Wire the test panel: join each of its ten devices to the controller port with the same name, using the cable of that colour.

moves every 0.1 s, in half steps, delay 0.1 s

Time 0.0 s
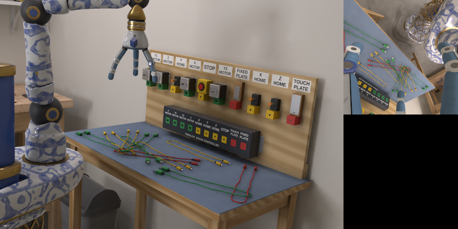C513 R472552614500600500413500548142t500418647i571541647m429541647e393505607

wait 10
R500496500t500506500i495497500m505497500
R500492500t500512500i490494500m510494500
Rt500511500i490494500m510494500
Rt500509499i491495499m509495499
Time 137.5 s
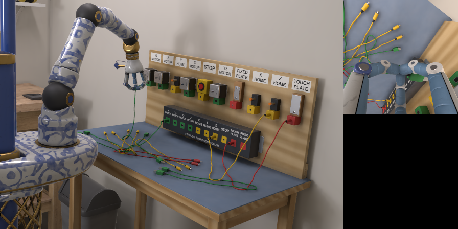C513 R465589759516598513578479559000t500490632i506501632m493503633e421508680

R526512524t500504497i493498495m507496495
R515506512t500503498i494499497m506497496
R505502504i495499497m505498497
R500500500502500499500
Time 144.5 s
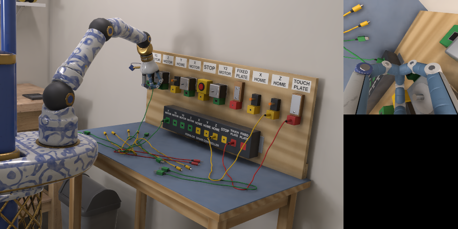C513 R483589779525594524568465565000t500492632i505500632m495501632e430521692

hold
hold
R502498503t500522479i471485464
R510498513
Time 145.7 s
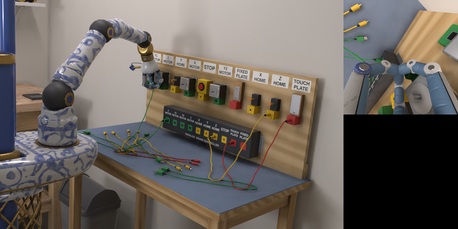C513 R484589780525594524568465565000t500491632i505499632m495499631e431522693

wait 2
Rt500521482i473488469m527488470
Rt500511491i485495485m515495485
Rt500498499i503505498m498505498
Rt500492501i510509501m491508501
R501498502t500491502i511510502m490509502
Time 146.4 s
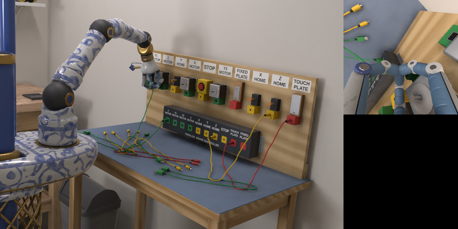C513 R483589780524594524568466565000t500491631i506501630m493501630e431522693

Rt500492502i509509502m490510503
Rt500497501i503503501m491510503
Rm495507502
Rt500501500i499498500m498505501
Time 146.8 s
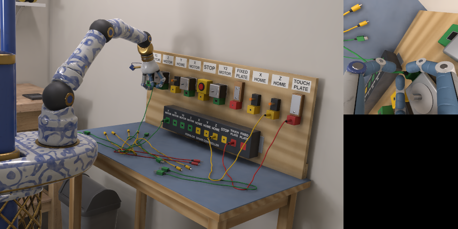C513 R484589780524594524568466565022t500482633i516510633m482509633e431522693

Rm500503501
Ri499499500m502502500
Rt500501500m503501500
Rm504500499
Rt500501499m504499499
Rt500501499m504499499
Rm505498499
hold
Rt500501500m505498498
Rm505498498
R493496497
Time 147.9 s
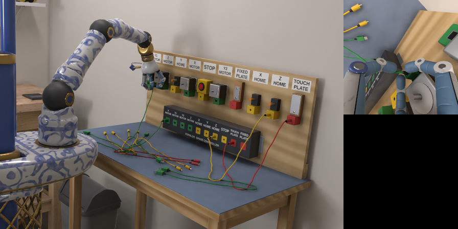C513 R484589780524594524568466565019t500483633i515508633m484510634e431522693

R485488488m505499498
R474480476
R462476465m500500499
R450476453498504501500m498500501
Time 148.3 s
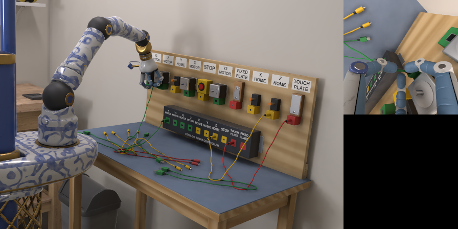C513 R481587777524594525568465565015t500484633i514508633m489508632e428518690

R435478441497510502500m497500501
R434486428495518503500t500499500
R447498415496526505500
R469514408494534506500
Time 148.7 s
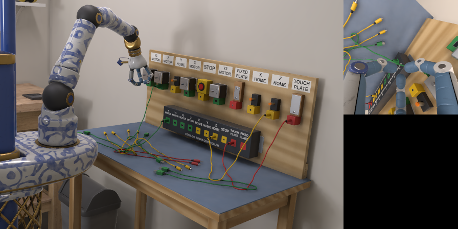C513 R468583765525594522573467560016t500484633i514508633m486508632e419508679

R495526404494538509500
R516534403494540509500
R529536402494544509500
R534538406495548510500
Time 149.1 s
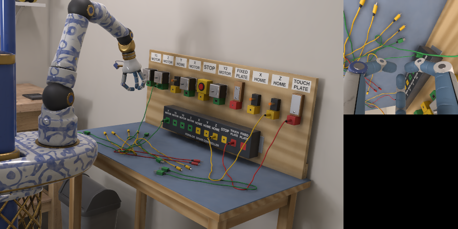C513 R466588745525596513587472540017t500483633i514508633m486508633e415502669

R535540408496550512500
R535540408497550511500
R535538408499550510500
R535538408499550510500
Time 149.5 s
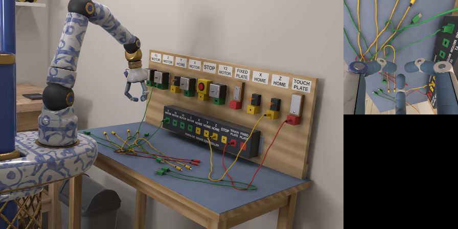C513 R473597724520598502598480506017t500483633i514508633m486508633e416501664

R534538406499550510500
R534538406500550512500
R535538408502548511500
R535540408502546508500
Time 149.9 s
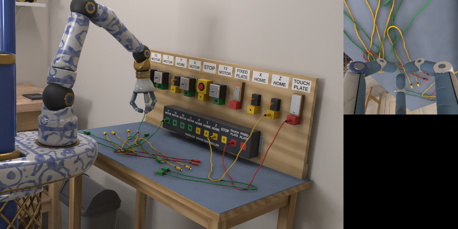C513 R479604707513599497596487474017t500483633i514508633m486508633e419500662

R535542408504544507500
R531544410504542507500
R532546415504538507500
R528546427503534505500
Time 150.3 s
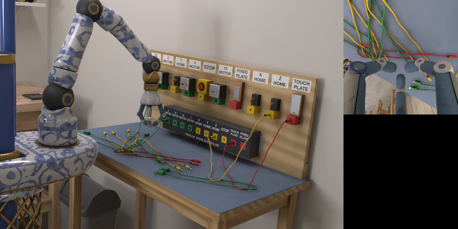C513 R487615684504600498580495440017t500483633i514508633m486508633e426502661

R522544440502530503500
R517536455502522503500
R511526468503512501500
R507516481
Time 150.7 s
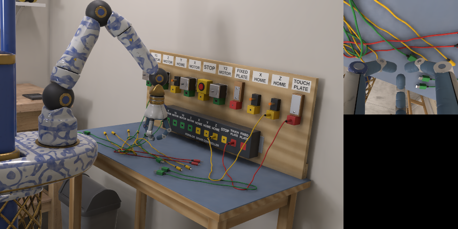C513 R491624671500600500564500423017t500483633i514508633m486508633e434505661

R502506492
hold
hold
R501508502506500506500t500503500i498499500m502499500
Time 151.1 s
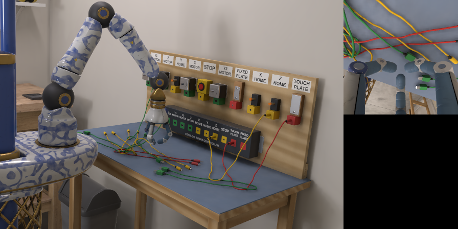C513 R492626668500600501563500422017t500483633i514508633m486508633e436505661

R500518504515502512500t500505497i494497496m506497496
R503528505519502516500t500502500i498499500m502499500
R501534506523502519500t500505497i493496495m507496495
R501540506523502519500t500499502i501501502m498501502
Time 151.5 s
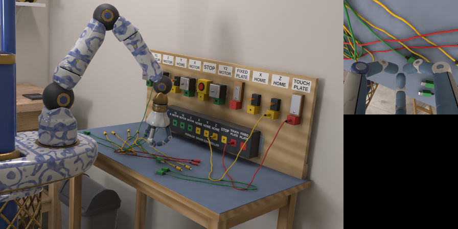C513 R492630669493599509562511422009t500487631i511506631m490506631e442508659

R503540505521502515500t500499501
R500536504515500509500
R499532503509500506500i502501501
R498524501
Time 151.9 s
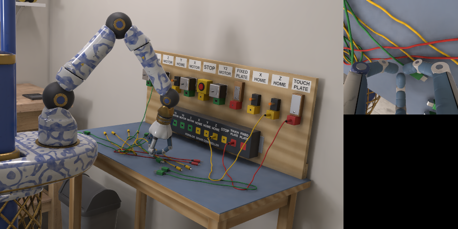C513 R492638671482596523559529425011t500486632i511507632m488507632e453514656

R501518497
R505510492
R510502486
R513500475500502500500
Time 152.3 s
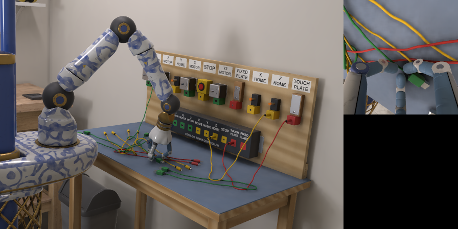C513 R493642670481595524559531425012t500486632i512507633m488507632e457517656

R514500466500504500500
R513500464
R510500466500502500500
R507500470500504500500
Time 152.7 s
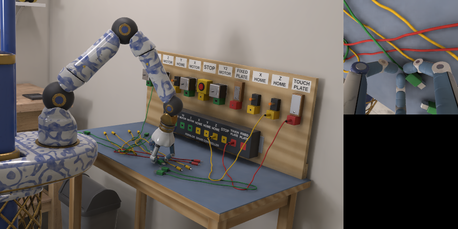C513 R495642664481595525557531424012t500486632i512507633m488507632e458518653

R504500476
R502500487
hold
hold
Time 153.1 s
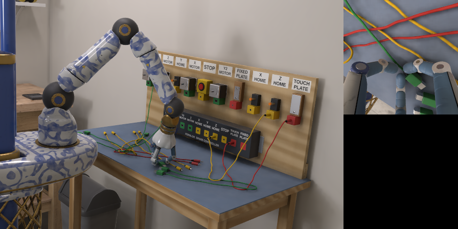C513 R496642659482595525556531423012t500486632i512507633m488507632e459518651

hold
R499498503491500494500t500497500i502501500m498501500
R496496505483500487500
R494496509477500481500t500498500i502501500
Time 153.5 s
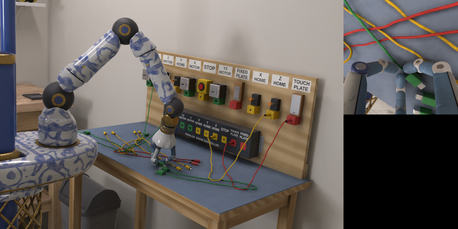C513 R497642659483596523556528423013t500486632i512507633m487507633e458518652

R493496511474500481500
R493496511475500482500
R495498510479500485500
R497500507486500490500
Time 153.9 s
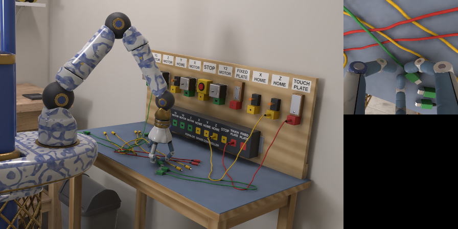C513 R495642661496600506559507419017t500483632i514508633m486508633e450514661

hold
hold
hold
R502506503500522500500
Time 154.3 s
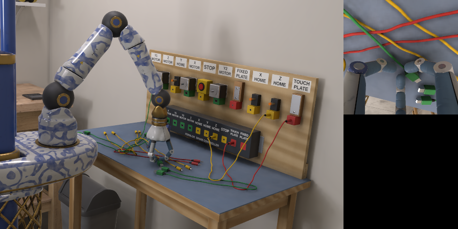C513 R495642661501600500559500419017t500483632i514508633m486508633e448513664

R501512506500540500500
R501514506500532500500
R501512502500516500500
R500508500
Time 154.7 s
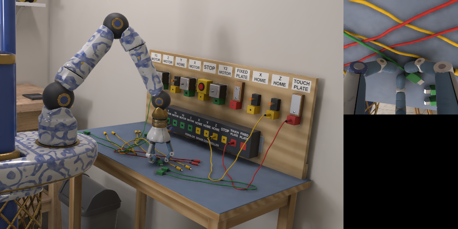C513 R495644663500600500542500409017t500483632i514508633m486508633e449515667

R500504500
hold
Rt500500501i500501501
Rt500502501i498500501m502499501
Rt500505501i496498501m504498501
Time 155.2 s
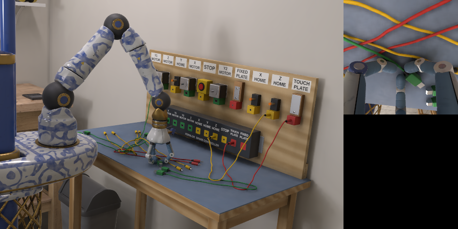C513 R496644663500600500540500408016t500484632i514508632m486508632e449515667

hold
Rt500504500i496498500m504498500
Rt500504500i501501500m504498500
Rt500504500m504498500
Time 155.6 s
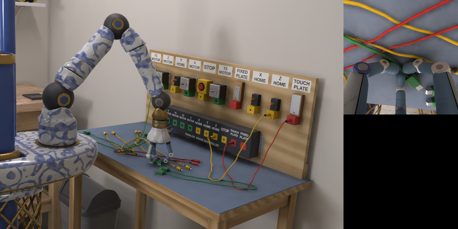C513 R496644663501600500540500408008t500488633i511507633m490506632e449515667

Rt500504500m504498500
Rt500504500m504498500
Rt500504500m504498500
Rt500504500m504498500
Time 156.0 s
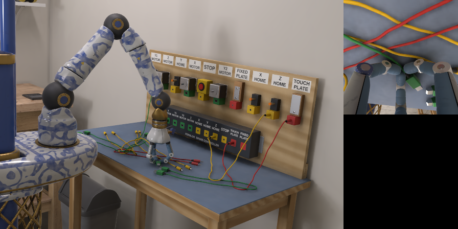C513 R495644663500600500540500408004t500492632i513508632m494504632e449515667

Rt500505500m504497500
Rt500505500m504497500
Rt500506500m505496500
Rt500506499m505496499
Rt500503498i498498499m503497498
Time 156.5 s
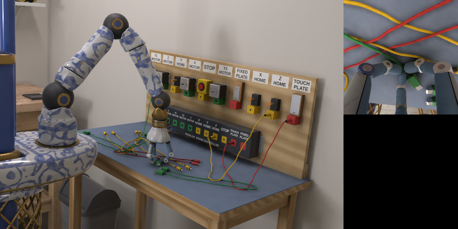C513 R495644663500600500540500408004t500494634i513508633m495505634e449515667

Rt500506495i494496496m507494494
Rt500509493i490494494m510492491
Ri490494494m511492491
hold
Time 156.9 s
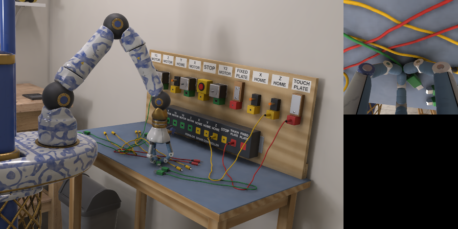C513 R495644663500600500540500408002t500494634i512507632m495505634e449515667

hold
R502498499
R502490499
R502484499t500508494i493495495m509492492
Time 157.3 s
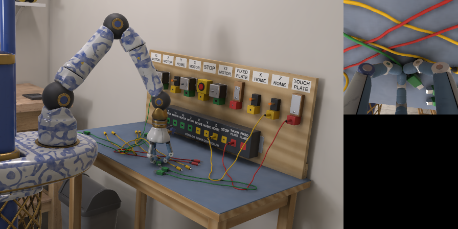C513 R495644663500600500540500408002t500494634i511507632m495505634e448515667

R499478498t500506496i496497497m507494495
R500472500i497497497m506495495
R500468500
R500462500
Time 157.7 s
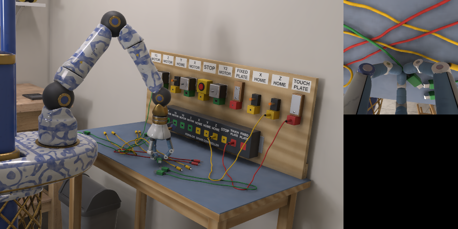C513 R496639663500600500540500408002t500494634i512507633m495505634e446513666

R500460500
R500464500
R500472500
R502484499
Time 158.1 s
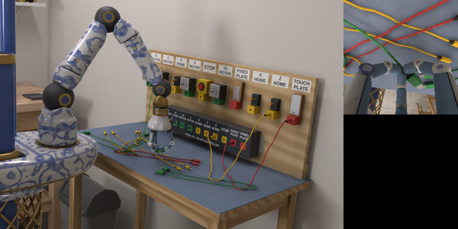C513 R495631663501600500540500408002t500494634i512507633m495505634e440509665

hold
R500500500
hold
R498498501500498500500
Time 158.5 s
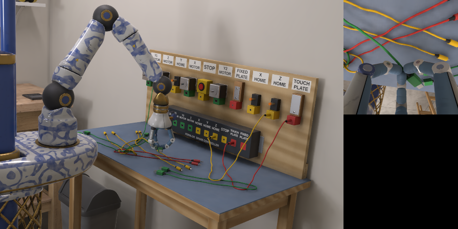C513 R496629662500600500540500408002t500494634i512507633m495505634e439508664

R494492509500484500500
R488486515498466501500
R483478522497454499500
R482474532499446498500i496497497m506494495
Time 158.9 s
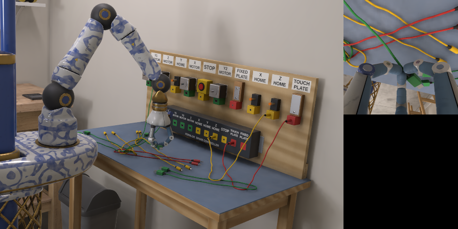C513 R494627665500600499555499416002t500494634i512507633m495505634e437507664

R485476544499440498500i495496496m507494494
R491478555499434498500t500507495i494496496m508493493
R499482564499430498500t500508494i493495495m509493492
R505488570499428498500t500509494i492495494m510492491
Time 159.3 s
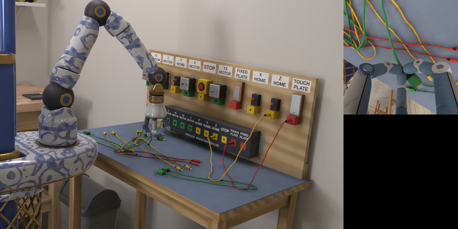C513 R491622675503600499587497450002t500494634i512507632m495505634e432504662

R514494576499426498500i491494494m511492491
R521496576501424497500
R524498577501424497500
R525500574501426497500t500509493
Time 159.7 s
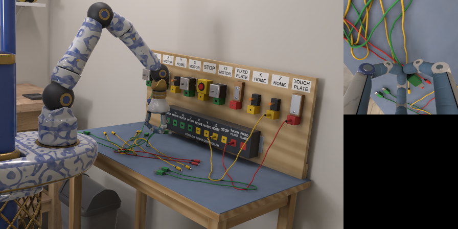C513 R495620691505600500600495504001t500494634i511507633m495505634e434506665

R527504575502430496500
R531506573503432498500
R535510568503436498500
R537512564503442498500
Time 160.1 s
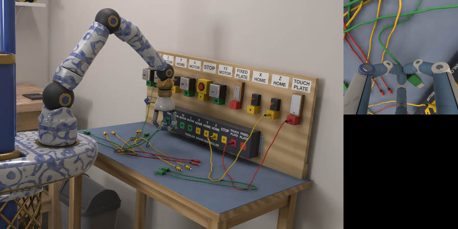C513 R501621707506600503584493553001t500494634i511507633m495505634e440511670

R538514559503450498500
R540516550503458498500
R538518542503476498500
R538518538502490499500t500508494i493495495m509492492
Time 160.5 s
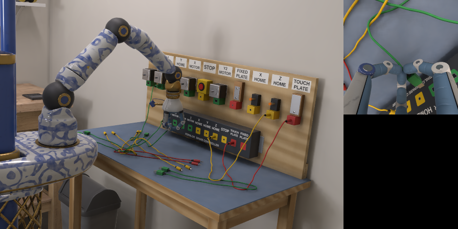C513 R510625719505600506561492579001t500494634i511507633m495505634e449519674

R530514529t500509494i492495494m510492491
R522510520t500509493i492494493m511492490
R511506510t500507495i494496496m508493493
R504502502t500505496i497497497m506494495
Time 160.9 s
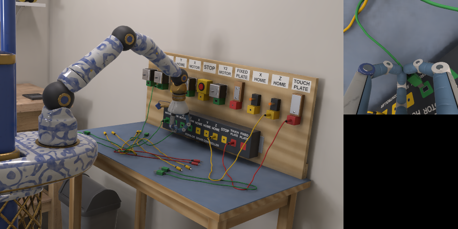C513 R516627725505600507559492580002t500494634i511507633m495505634e455526678

hold
hold
hold
R505498504
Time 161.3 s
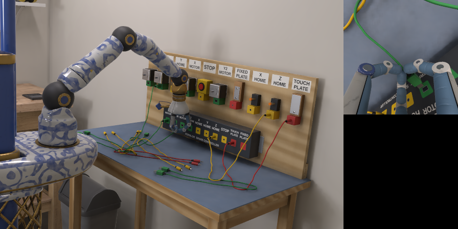C513 R516628725505600507559491580002t500494634i512507633m495505634e455527678

R507496507
R508498509
R507500507
R508500505
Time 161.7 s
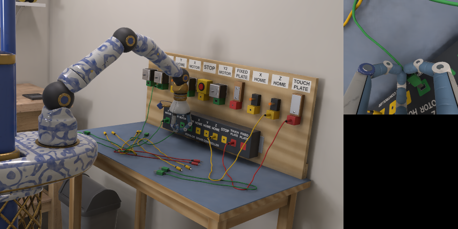C513 R517627726505600507559491580002t500494634i512507633m495505634e456528679

R506502501
R506502501
R506500501
R505500504
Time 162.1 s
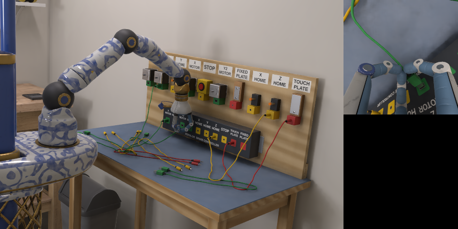C513 R519628727505600507559491580002t500494634i512507633m495505634e457529680

R505500504501502497500
R504496502506506494500
R506492501512512493500t500506496
R506490501514514492500i495497497
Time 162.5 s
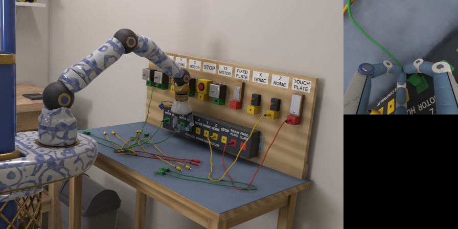C513 R519627727508599510561488578002t500493634i512507633m495504634e456529679

R504492500511514491500m507494494
R503494501507510493500
hold
R503498501m506495495
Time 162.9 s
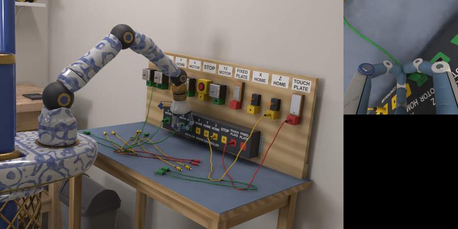C513 R520626727514598515567479571002t500493634i512506633m495504634e454525677

hold
hold
R508500505
R511500507
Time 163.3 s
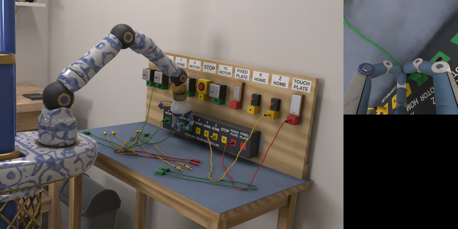C513 R520626727514598515567479571002t500493634i512506633m495504634e454524677

R515500509t500507495m507494494
R515500509i494499496
R514500510t500508495i493499496m508494493
R515502512t500509494i492500495m509493492
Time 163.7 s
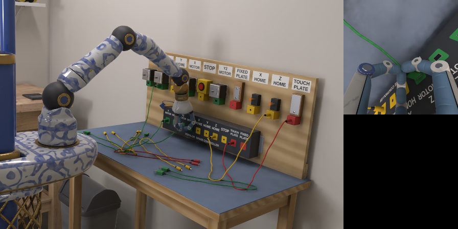C513 R522626728514598515567479571001t500494634i513502632m496503634e455526678

R517504516t500506496i494502498m506496495
R518506517t500507496
R517502520t500508495i493503497m507496494
R512500519t500509495i493502497m508496494
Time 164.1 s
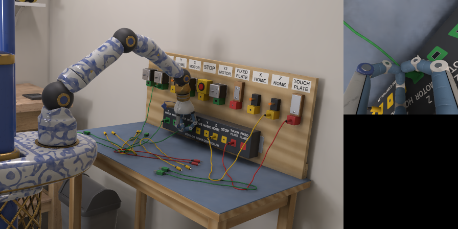C513 R524626730514598515567479571002t500492634i513501632m495502633e456528679

R515496517t500510494i492502496m509496493
R518494515t500511494i491501496m510496493
R520496513t500512493i491502495m511496492
R520498513i490502494m512497490
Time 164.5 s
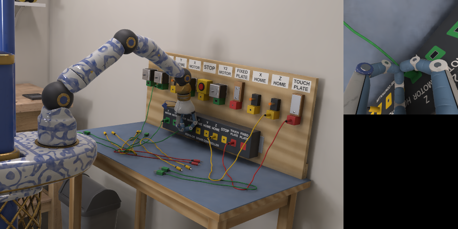C513 R524626730514598515567480571003t500491635i513500632m495500634e457530679

R519500516t500514492i489502494m512497490
R517502516t500514491i488502493m513496489
R509500511t500515491i487502493
R503500505t500516490i486501492m514496488
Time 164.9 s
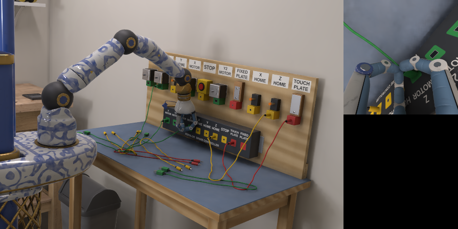C513 R525626730514598515567479571003t500490635i513499631m495499634e457530680

R498498501m515495487
R496498498i486500491m515494486
Rt500515489i485498490m516493485
Rt500515489i485497489m516491485
